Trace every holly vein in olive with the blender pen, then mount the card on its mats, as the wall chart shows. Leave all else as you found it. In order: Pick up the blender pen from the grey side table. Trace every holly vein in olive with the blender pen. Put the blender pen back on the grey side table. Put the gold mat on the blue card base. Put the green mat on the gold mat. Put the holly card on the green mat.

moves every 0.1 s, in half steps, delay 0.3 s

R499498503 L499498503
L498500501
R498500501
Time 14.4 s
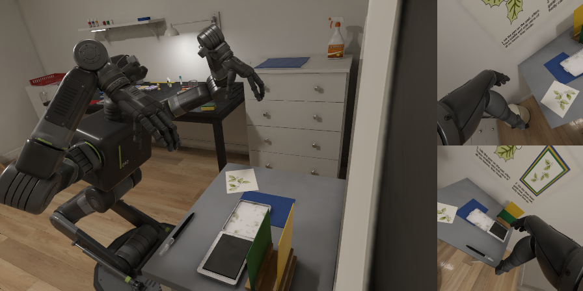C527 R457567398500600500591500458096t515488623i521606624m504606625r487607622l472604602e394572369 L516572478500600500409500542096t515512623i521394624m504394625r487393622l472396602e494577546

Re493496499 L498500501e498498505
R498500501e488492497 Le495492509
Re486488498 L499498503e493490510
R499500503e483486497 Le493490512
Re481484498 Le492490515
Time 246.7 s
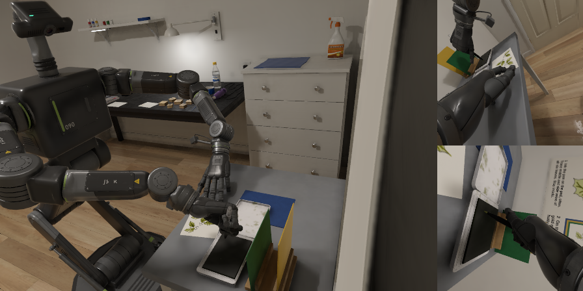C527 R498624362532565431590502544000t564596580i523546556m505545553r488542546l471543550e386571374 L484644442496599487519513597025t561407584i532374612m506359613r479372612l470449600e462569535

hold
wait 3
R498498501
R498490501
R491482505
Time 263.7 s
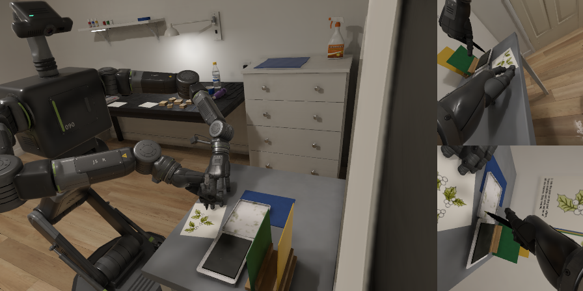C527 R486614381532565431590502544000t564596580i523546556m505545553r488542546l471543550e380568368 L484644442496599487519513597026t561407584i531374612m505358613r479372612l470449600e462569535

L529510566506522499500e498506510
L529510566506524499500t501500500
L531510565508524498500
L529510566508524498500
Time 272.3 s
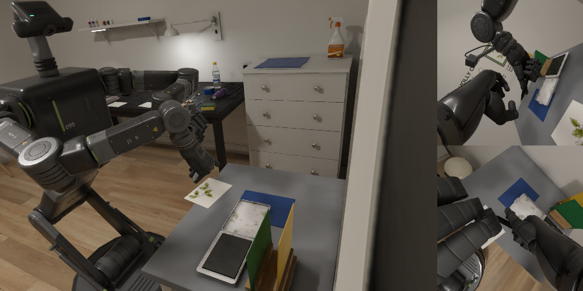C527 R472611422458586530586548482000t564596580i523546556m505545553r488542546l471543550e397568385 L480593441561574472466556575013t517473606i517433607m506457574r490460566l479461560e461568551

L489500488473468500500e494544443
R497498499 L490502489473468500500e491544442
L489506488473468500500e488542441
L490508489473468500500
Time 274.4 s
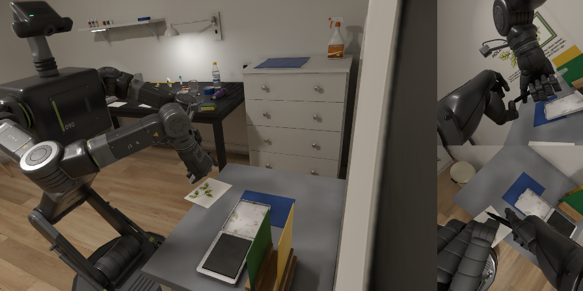C527 R470612425456581540582554481000t564596580i523546556m505545553r488542546l471543550e397571386 L476596435574563478439577518013t517473606i517433607m506457574r490460566l479461560e456589524

L518520495498498501500
L537540488496498502500
L541544488e496510502
L529528492
L516512496
hold
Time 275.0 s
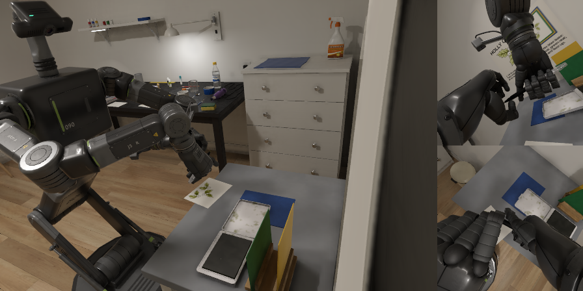C527 R470612425456581540582554481000t564596580i523546556m505545553r488542546l471543550e397571386 L481601434574564478439577517013t517473606i517433607m506457574r490460566l479461560e455591524

L498498501
R498498501 Lt500498500i500502500
Lt500495500i500505500
hold
Li500505500
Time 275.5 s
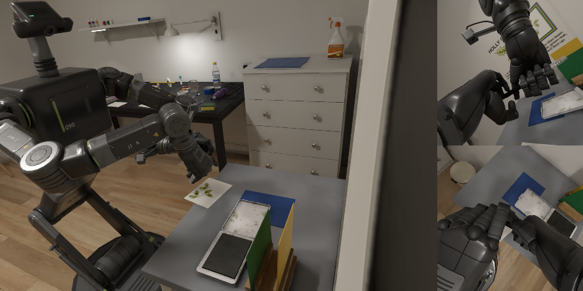C527 R470611425456581540582554481000t564596580i523546556m505545553r488542546l471543550e397571386 L484604433574564478439577517013t517473606i517433607m506457574r490460566l479461560e455591524

Lt500498500i500505500
Li500502500
Rt496502499 Lt500498500i500499500
Lt500497500
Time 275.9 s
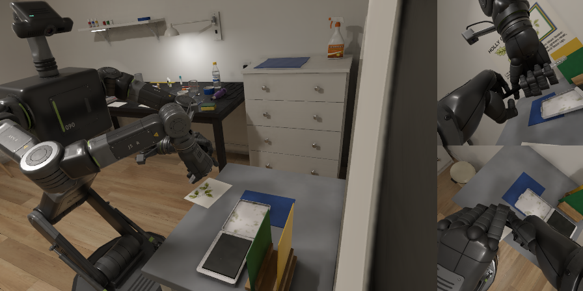C527 R470612425456581540582554481000t564596580i523546556m505545553r488542546l471543550e397571386 L484604433574564478439577517006t517469606i518438608m506457574r490460566l479461560e455591524

Rt495502499 Lt500497500
Rt495502499 Lt500497500
Rt495502499 Lt500497500
hold
Rt497501499
Lt500499500
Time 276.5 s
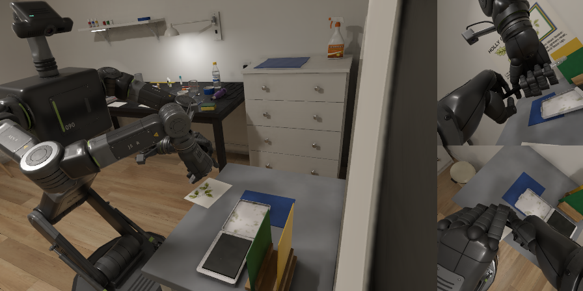C527 R470612425456581540582554481000t558599578i523546556m505545553r488542546l471543550e397571386 L484604433574564478439577517002t517464606i518438608m506457574r490460566l479461560e455591524

hold
Lt500499500
hold
Lt500499500
hold
Lt500502499i500502499
Rt501500501i500499500m500500501r500500501l500500502 Lt501499498i501505498m500500498r500500498l500500498
Rt505498501i499500517m500499520r500498520l500500514 Lt501496496i501507496m500500497r500500497
Rt509496502i499513534m500514543r500509542l499510529 Lt501495497i501507497m500500497r500500497l501500497
Ri500521537m500528546r500523546l498517531 Lt501494497m500500497r500500497
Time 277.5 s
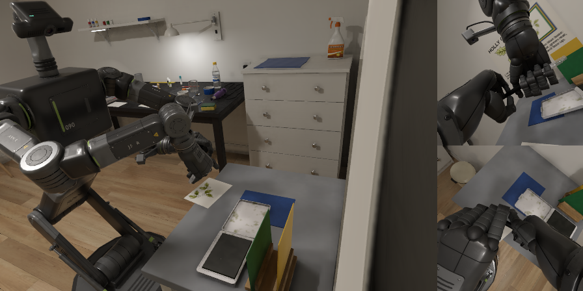C527 R470612425456581540582554481000t554600577i523546556m505545553r488542546l471543550e397571386 L484604433574564478439577517000t517462606i518438608m506457574r490460566l479461560e455591524

Rt506498501i500521524m500525528l498517520 Lm500500497r500500497l501499497
Ri500511509m500513510r498514511l499509507 Lm500500497r500500497
Ri500507503m500507503r500509504l500504502 Lm500500497r500500497l500500498
Rl500501501 Li501506498m500500497r500499497l500500498
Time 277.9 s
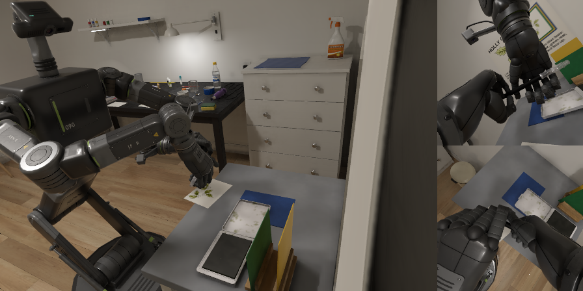C527 R470612425456581540582554481000t563596579i522560594m505562600r487555593l470554582e397571386 L484604433574564478439577517000t518461605i518441607m506457570r490460562l479461556e455591524

R504494498i501513506m500514506r500512506l499508504
R516490492m500512506r500511506l499508504 Li501506497m500500497r500499498l500499498
R530484485i501508504m500509504r500509505l499507504
R544480476
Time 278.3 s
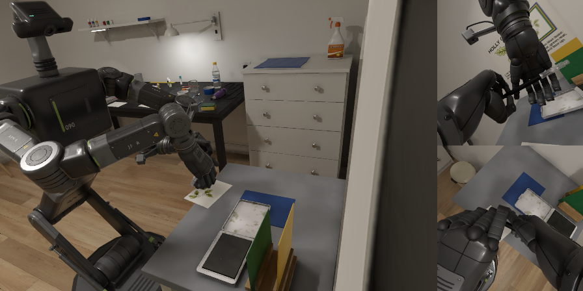C527 R470612425456581540582554481000t565596580i522570599m505573605r487567600l470560586e397571386 L484604433574564478439577517000t518461605i518441607m506457566r490459559l479460553e455591524

R551476472 Lt500494497i501506497m500499499r499499499l500499499
R554478473
R543480478
R523488488
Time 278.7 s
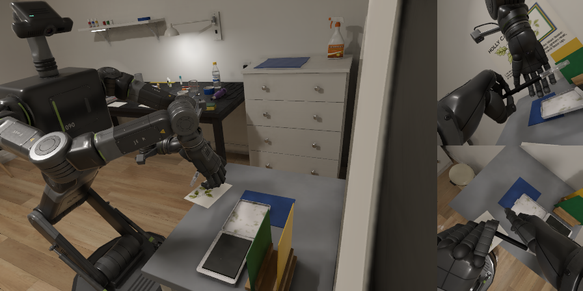C527 R478609421456581540582554481000t565596580i523580605m505584611r487578606l468569591e401567391 L484604433574564478439577517000t518461605i518441607m506457563r490459557l478459552e455591524

R504494496
hold
hold
hold
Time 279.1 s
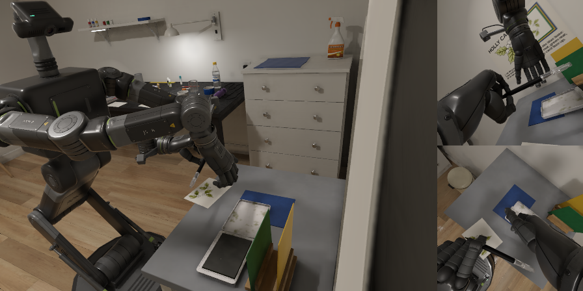C527 R485606418456580540582554481000t565596580i523580605m505584611r487578606l468569591e407560402 L484604433574564478439577517000t517461605i518441607m506456563r490458556l478458551e455591524

hold
hold
L487514487505502513500
L477530471509504527500
L472538463513504534500
